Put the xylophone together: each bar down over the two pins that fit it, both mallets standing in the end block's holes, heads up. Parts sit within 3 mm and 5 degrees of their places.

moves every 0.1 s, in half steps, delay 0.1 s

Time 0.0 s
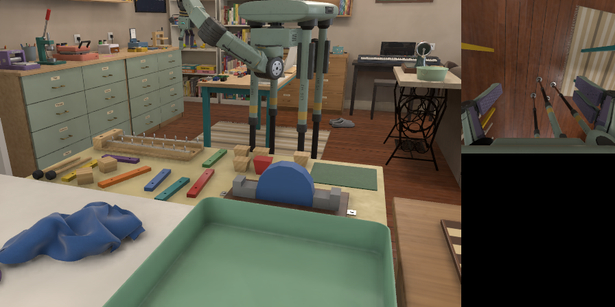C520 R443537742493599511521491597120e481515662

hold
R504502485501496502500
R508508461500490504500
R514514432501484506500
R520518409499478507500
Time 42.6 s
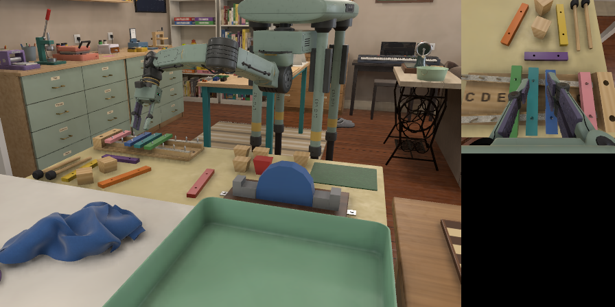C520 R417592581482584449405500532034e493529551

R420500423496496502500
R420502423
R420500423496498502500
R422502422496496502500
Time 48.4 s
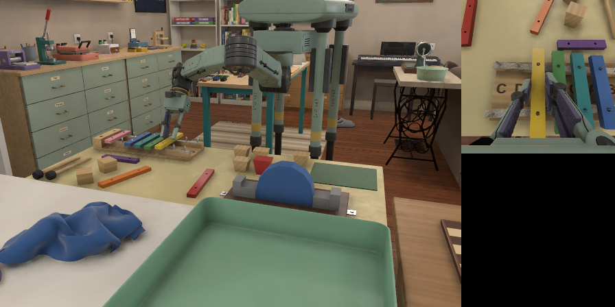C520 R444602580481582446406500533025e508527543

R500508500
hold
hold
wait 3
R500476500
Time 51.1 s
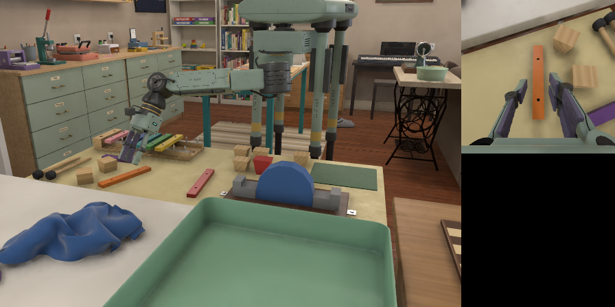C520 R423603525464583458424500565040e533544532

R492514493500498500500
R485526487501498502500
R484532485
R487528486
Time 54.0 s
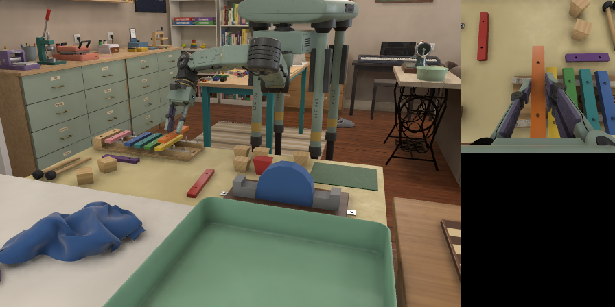C520 R452593572481583448406499534025e525528537

R515516524
hold
hold
hold
hold
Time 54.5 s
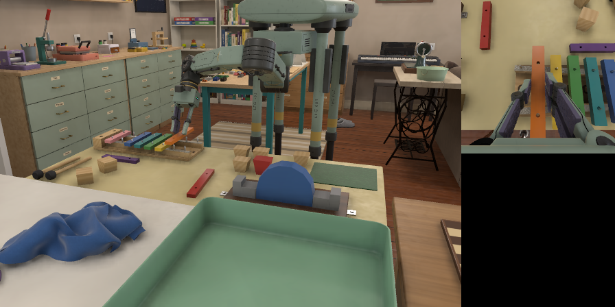C520 R454595576482584448406500533025e521529538

R500506500
R500514500499500503500
R501522502
R501528502
R500526500
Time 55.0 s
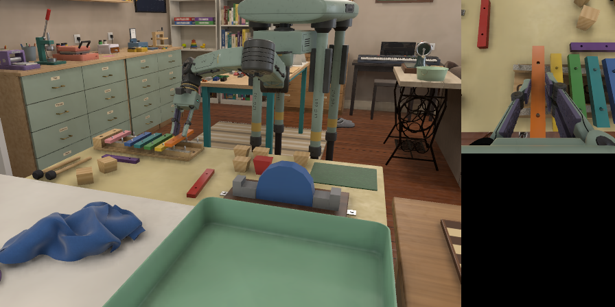C520 R455598576481583448406500533025e520530538

R500522500500500500510
R500514500500500500506
R500508500
hold
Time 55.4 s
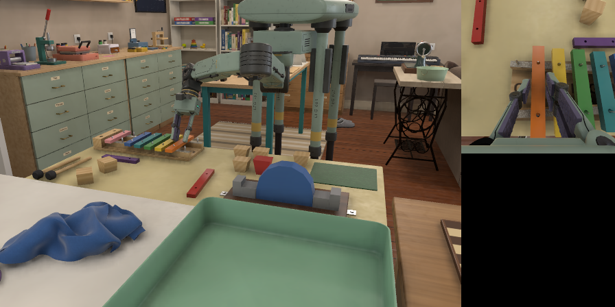C520 R455603576481583448406500533031e519532537

hold
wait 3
R502474499
R504450494
R517440466500498500500
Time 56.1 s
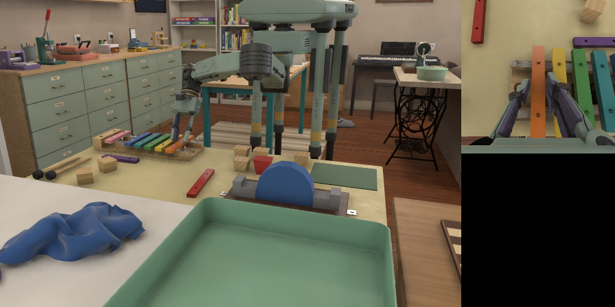C520 R454601576481583448406499533031e519531537

R531452435502496499503
R545472411502496499500
R548490400500494500505
R550498395499494498500
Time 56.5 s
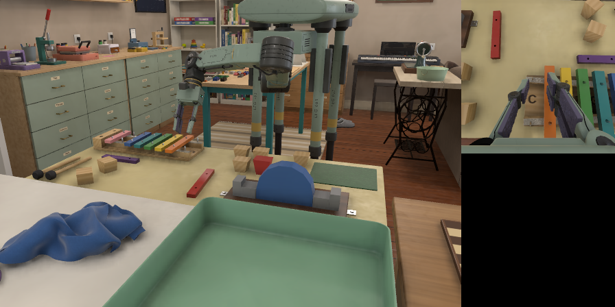C520 R460591564482584449405499531034e537528535

R549498398501494497500
R551498397502494499500
R550500399500494500504
R547504401500494500500
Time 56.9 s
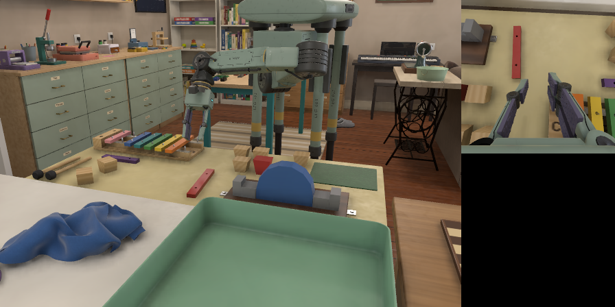C520 R471591542485585449404500527036e562531536

R541514404500494500500
R527534415
R511550429
R500552452
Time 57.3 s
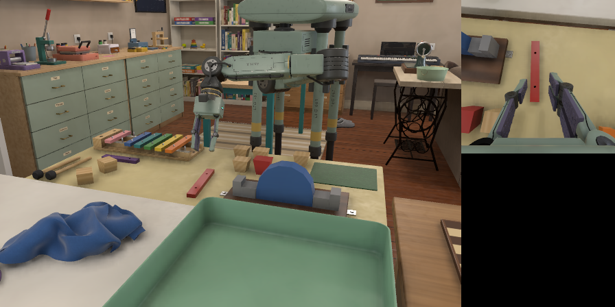C520 R480594522487585449403500524040e577537539

R495544469
R494526487
hold
hold
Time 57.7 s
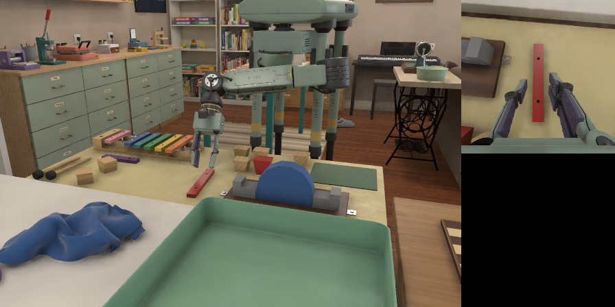C520 R479603514487585449403500524040e577542538

R500500500
R499502498
R498514492
R497526484
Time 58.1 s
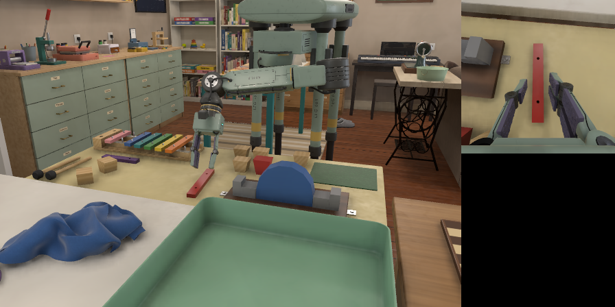C520 R479603514487585448403500524040e577542538

R495532480
R494530483
R496522486
R498516490500500500476
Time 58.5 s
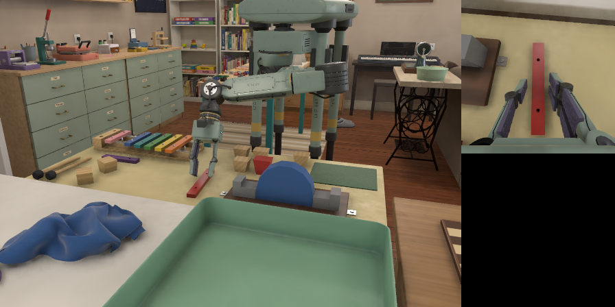C520 R479609511487585448403500524040e576545537

hold
R499504498
hold
hold
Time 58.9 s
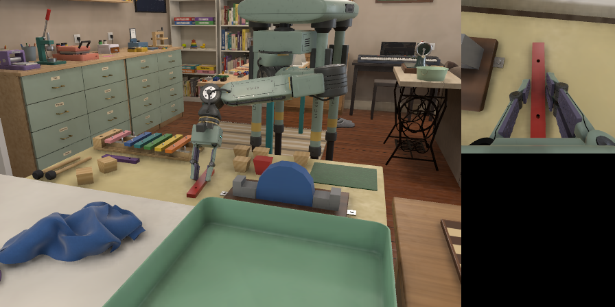C520 R478611509487585448403500524026e575547537

R500476500
R500448500
R498418505
R495406518
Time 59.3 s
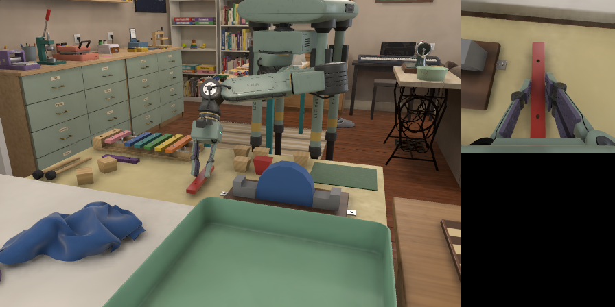C520 R478606509487585449403500524025e576544537

R489428552500502500500
R482456585502504499500
R478482605501506497500
R475496608501506497500
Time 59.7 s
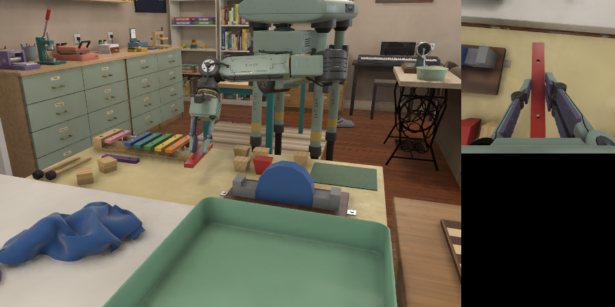C520 R476591520486585449403499525025e574536539

R475502611502506499500
R476502610502506499500
R477502612502506499500
R475502613
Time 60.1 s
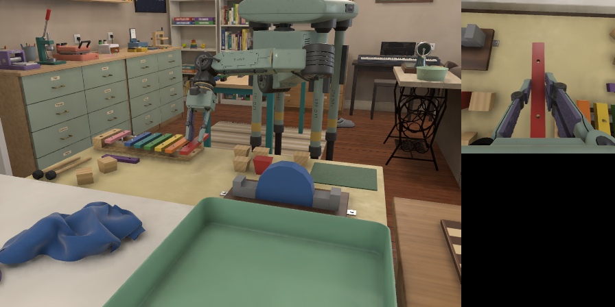C520 R471591542485585450404500529025e563532536

R477508608502504499500
R479514602502506499500
R485520577
R489520552
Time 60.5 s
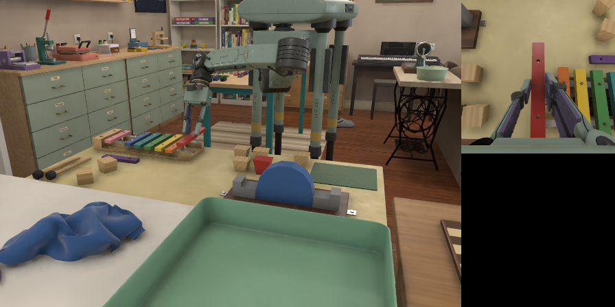C520 R466592565483585451406501533025e543528535

R496514524
hold
hold
hold
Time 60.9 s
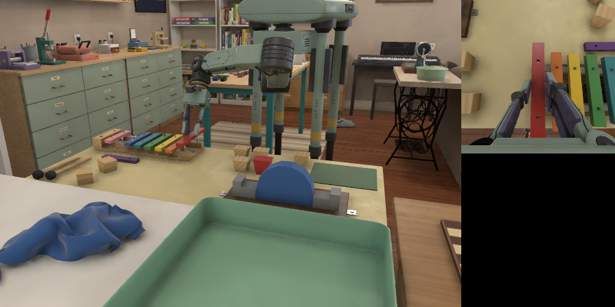C520 R465595572483586451406501533025e535528536

R498508501499500503500
R498516501
R501522502
R501524502
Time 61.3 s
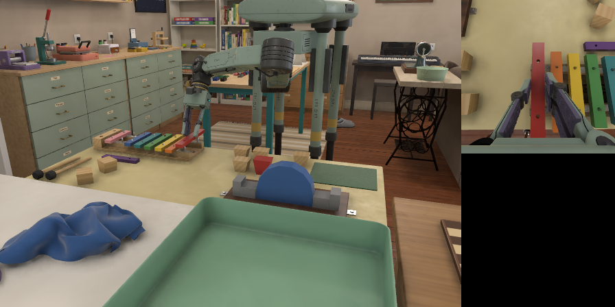C520 R465597572482585451406500533025e534529535

R500526500
R500522500500500500510
R500516500500500500506
hold
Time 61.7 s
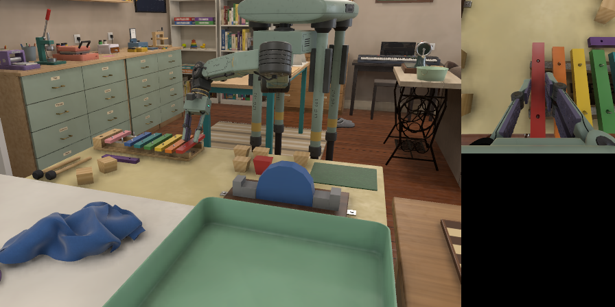C520 R465602572482585451406500533026e533531535

R500502500
hold
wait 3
R500474500
R499446498
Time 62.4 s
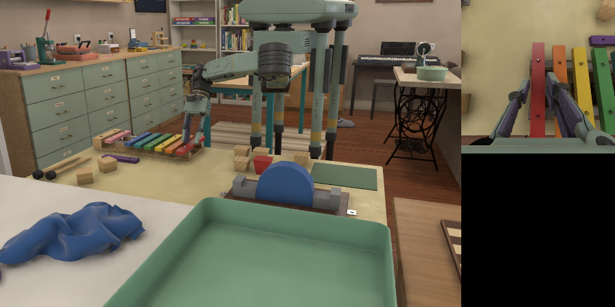C520 R465603572482585451406500533031e532531535

R500428485500504500500
R499430474500510500500
R499450474498522501500
R497476479498534501503
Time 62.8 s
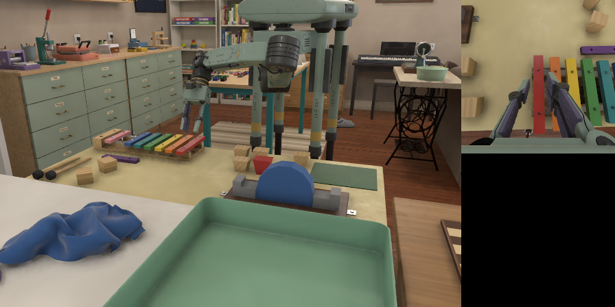C520 R465590570480585451407499537031e540526536

R497490479498540501500
R499492478498540501500
R497490475498540501500
R498492472498540501500
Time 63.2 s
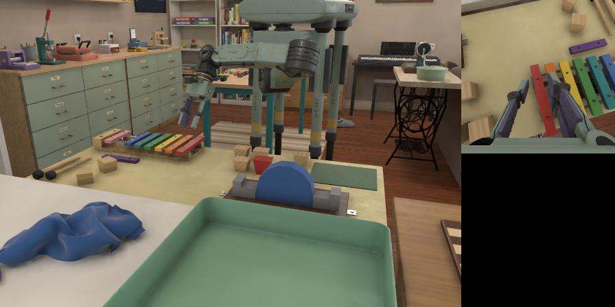C520 R464586565468585457420500560034e555531535

R496492469499540503500
R496492469499540503500e570554507
R496490469498540501500e563550508
R499492470498540501503e558548511
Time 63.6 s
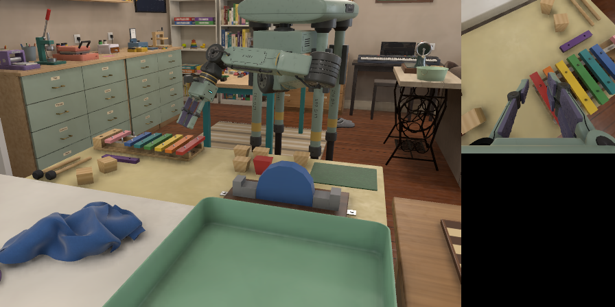C520 R464584559456584468440500580034e570540536

R499492470498540501500e547546511
R499492470499540503500
R498492468501540502500
R497492470501540502500
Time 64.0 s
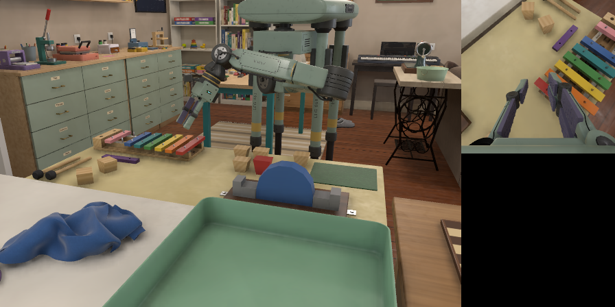C520 R463582553448583481466500594037e580550539

R497492470498540501500
R499492470498540501500
R500492471499540503500
R498492472499540503503
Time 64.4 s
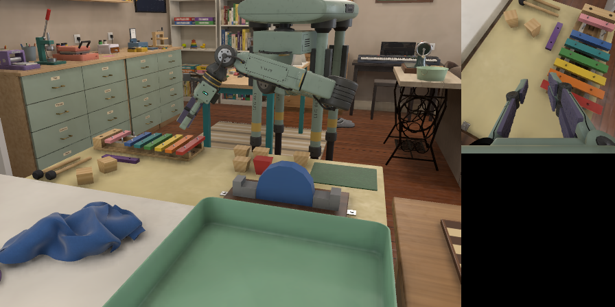C520 R463580546444583497495500600037e583558540

R498492472501538502500
R498494472500536500500
R499496478498530501500
R500496485498520501500
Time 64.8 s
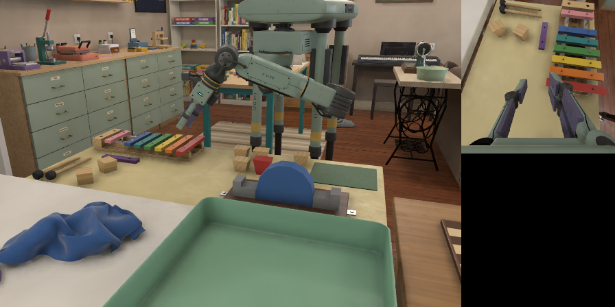C520 R463579540444582513523500597040e580563538

R501498493500510500500
hold
R500500500
hold
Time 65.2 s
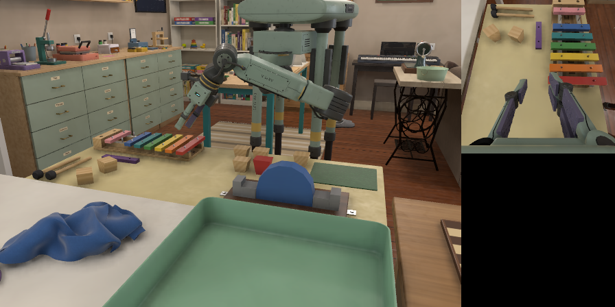C520 R463578538446582519532500595040e579564538

hold
B500496500
B502490500
B504483500
B505476500
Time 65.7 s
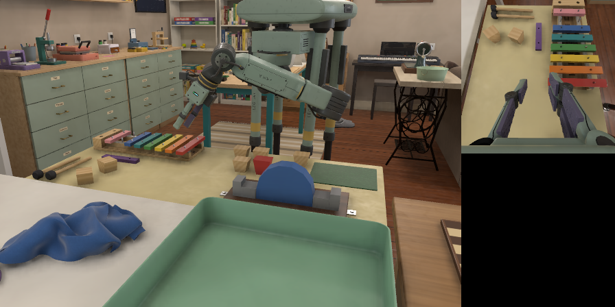C520 R461578539446582518532500595040e577564538

B506471500
R498500501 B507466500
B509462500
B509460500
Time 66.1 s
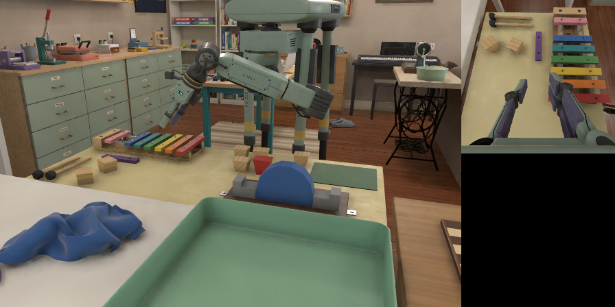C520 R448578543446582518532500595040e566564542

B509459500
B509459500
B509461500
B508464500
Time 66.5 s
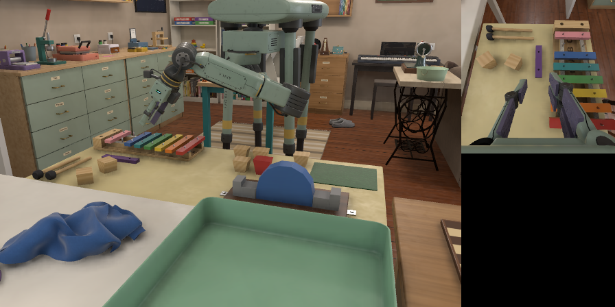C520 R431578549446582518532500595040e549564548

B507467500
B506472500
B505477500
B504484500
